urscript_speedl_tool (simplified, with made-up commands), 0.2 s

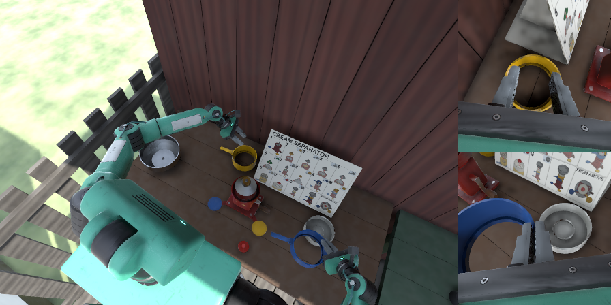R 351 1028 228, -20 58 79, 97 0 25, 4. L 45 1038 724, 64 75 -19, -29 0 -96, 40. Base. Camera 1227, -2 85 53, 100 2 0

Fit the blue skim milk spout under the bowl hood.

right: speedl(in_tool([0.206, -0.090, 0.079, 0.22, 0.02, -0.12]), a=5)
right: rq_move(255)
left: speedl(in_tool([-0.045, 0.023, 0.023, -0.44, -0.25, 0.51]), a=5)
left: rq_move(169)
set_base([0.000, 0.000, 0.00])
